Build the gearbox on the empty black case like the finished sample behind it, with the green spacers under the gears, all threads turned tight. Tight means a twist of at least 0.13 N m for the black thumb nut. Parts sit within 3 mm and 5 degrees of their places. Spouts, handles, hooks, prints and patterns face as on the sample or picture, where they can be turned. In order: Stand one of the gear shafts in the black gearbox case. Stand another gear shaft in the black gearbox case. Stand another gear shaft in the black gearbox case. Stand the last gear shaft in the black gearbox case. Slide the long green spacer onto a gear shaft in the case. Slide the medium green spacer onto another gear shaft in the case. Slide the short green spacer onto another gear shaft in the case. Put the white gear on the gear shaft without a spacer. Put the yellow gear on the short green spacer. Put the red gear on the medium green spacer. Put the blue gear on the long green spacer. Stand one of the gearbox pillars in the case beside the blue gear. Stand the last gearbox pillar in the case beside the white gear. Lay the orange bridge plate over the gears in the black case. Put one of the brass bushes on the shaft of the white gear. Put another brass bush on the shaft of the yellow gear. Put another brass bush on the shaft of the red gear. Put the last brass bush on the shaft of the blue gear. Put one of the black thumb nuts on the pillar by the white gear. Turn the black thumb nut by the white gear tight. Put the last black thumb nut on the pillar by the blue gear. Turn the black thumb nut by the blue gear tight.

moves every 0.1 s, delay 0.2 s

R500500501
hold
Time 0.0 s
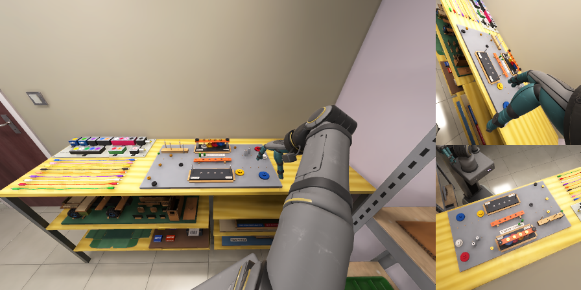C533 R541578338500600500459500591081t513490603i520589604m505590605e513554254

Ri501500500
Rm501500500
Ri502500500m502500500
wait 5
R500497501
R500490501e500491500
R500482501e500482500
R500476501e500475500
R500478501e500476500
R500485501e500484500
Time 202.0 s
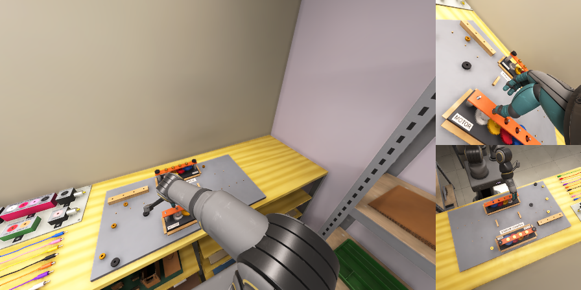C533 R449626340501600500460500592034t513516605i520563606m505563606e516551272

R436515487500499501500
R436517488500499501500
R436518488500499501500
R437518487500499501500
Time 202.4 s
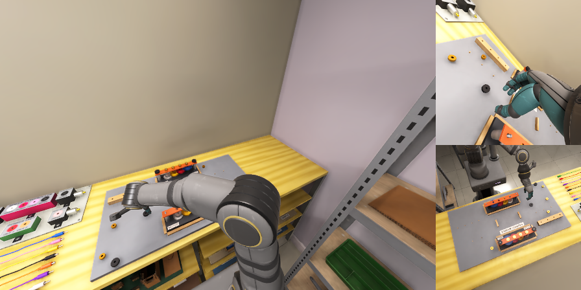C533 R426630336501600500459501591034t513516605i520563606m505563606e507556292

R441517488
R448515489500499501500
R459513492
R472512494
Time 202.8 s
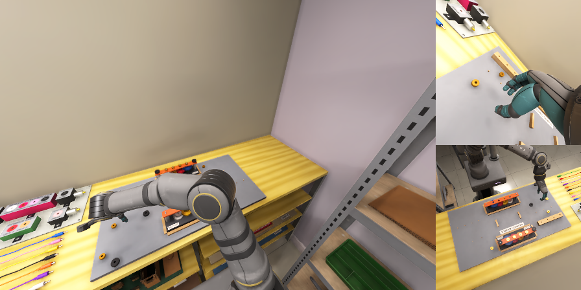C533 R402637331500600499458501591034t513516605i520563606m505563606e491567301

R484508497
R493504499
hold
hold
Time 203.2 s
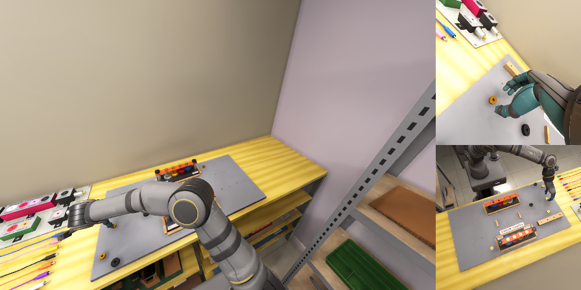C533 R395640329500600499458501591034t513516605i520563606m505563606e484573302

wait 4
R501499501
hold
hold
R501507500t500503499i499497499m500498499
R500514498501499500500t500507499i499495499m500496499
R500520498t500502500i500498500m500499500
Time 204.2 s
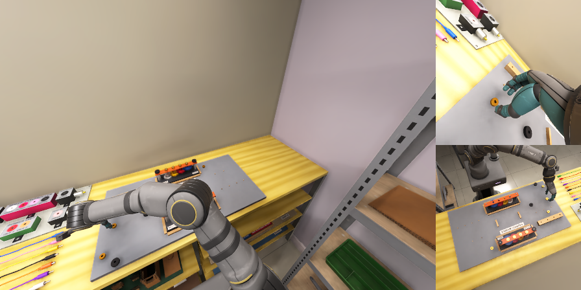C533 R394641329500600499458500591033t513517605i520562606m505562605e484573302

R500520499t500505499i500497499m500498499
R501513500500500500500t500499500i500501500m500499500
hold
Ri500501501
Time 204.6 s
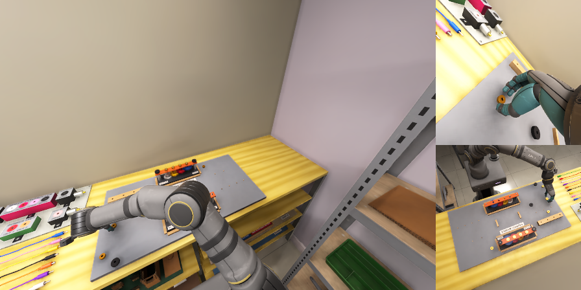C533 R394647329500600500457500590025t513521604i520558605m505560605e482574302

R501500501
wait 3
Rt500504500i500494499m500496500
hold
Ri500494500m500496501
